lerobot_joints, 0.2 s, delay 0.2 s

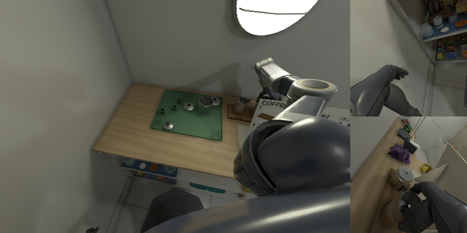R joints 67 84 -106 31 66 -90 113, 343 -726 915, 0 0 -100, -82 -57 0, 62, tips 14 7 124, 23 85 125, 6 84 125, -10 43 56, -22 42 51. L joints -35 -54 21 75 12 9 20, 141 362 601, 0 0 -100, -100 -10 0, 96, tips 15 12 123, 21 -106 124, 4 -106 125, -13 -107 122, -28 -104 102. Torso joints 605. Base. Camera 100 -33 1458, 55 -25 -80, -41 -91 0
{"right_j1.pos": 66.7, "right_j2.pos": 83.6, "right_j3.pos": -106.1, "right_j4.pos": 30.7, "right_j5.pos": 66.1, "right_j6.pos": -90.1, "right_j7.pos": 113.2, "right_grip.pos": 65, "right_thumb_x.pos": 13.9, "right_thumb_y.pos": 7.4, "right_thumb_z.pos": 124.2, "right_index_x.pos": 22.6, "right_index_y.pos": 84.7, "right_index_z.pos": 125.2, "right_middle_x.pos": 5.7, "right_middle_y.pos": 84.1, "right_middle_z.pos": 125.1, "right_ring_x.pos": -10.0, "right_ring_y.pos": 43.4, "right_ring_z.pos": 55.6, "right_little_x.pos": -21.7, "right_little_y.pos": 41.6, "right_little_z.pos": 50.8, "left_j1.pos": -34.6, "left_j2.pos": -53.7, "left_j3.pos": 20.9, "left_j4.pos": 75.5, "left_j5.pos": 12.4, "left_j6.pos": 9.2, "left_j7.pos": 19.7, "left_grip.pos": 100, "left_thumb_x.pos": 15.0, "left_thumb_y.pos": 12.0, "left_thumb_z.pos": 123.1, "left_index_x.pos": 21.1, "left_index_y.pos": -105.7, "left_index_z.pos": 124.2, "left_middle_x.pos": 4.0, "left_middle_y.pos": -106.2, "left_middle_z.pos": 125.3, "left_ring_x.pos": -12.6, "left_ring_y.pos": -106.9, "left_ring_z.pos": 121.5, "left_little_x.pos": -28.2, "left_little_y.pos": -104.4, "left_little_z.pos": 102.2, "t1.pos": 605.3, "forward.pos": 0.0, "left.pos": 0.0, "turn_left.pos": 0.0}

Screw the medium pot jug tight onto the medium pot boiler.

{"right_j1.pos": 78.0, "right_j2.pos": 86.8, "right_j3.pos": -109.1, "right_j4.pos": 51.8, "right_j5.pos": 61.8, "right_j6.pos": -78.8, "right_j7.pos": 103.4, "right_grip.pos": 49, "right_thumb_x.pos": 17.1, "right_thumb_y.pos": 53.3, "right_thumb_z.pos": 113.2, "right_index_x.pos": 21.3, "right_index_y.pos": 59.0, "right_index_z.pos": 121.3, "right_middle_x.pos": 6.4, "right_middle_y.pos": 60.3, "right_middle_z.pos": 118.4, "right_ring_x.pos": -10.2, "right_ring_y.pos": 43.7, "right_ring_z.pos": 55.4, "right_little_x.pos": -21.3, "right_little_y.pos": 41.6, "right_little_z.pos": 50.8, "left_j1.pos": -34.7, "left_j2.pos": -53.7, "left_j3.pos": 21.0, "left_j4.pos": 75.3, "left_j5.pos": 12.4, "left_j6.pos": 9.2, "left_j7.pos": 19.7, "left_grip.pos": 100, "left_thumb_x.pos": 15.0, "left_thumb_y.pos": 12.0, "left_thumb_z.pos": 123.1, "left_index_x.pos": 21.1, "left_index_y.pos": -105.7, "left_index_z.pos": 124.2, "left_middle_x.pos": 4.0, "left_middle_y.pos": -106.2, "left_middle_z.pos": 125.3, "left_ring_x.pos": -12.6, "left_ring_y.pos": -106.9, "left_ring_z.pos": 121.5, "left_little_x.pos": -28.2, "left_little_y.pos": -104.4, "left_little_z.pos": 102.2, "t1.pos": 606.1, "forward.pos": 0.0, "left.pos": 0.0, "turn_left.pos": 0.0}
